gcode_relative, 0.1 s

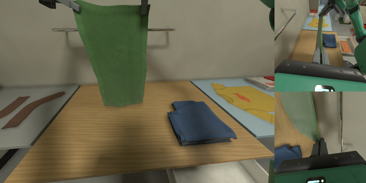R 624 -83 1331, 63 0 -77, 77 0 63, 3. L 625 169 1333, -1 -90 -45, -99 6 -10, 3. Base. Head -6 34. Camera 143 -8 1269, 82 -8 -57, -10 -99 0

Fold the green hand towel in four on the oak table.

T1 G91 G1 X-13.0 Y-0.1 Z-3.0 A0.0 B1.2 C0.0 S3.9
T2 G91 G1 X-13.1 Y-0.1 Z-3.1 A0.1 B-1.0 C-0.4 S4.0
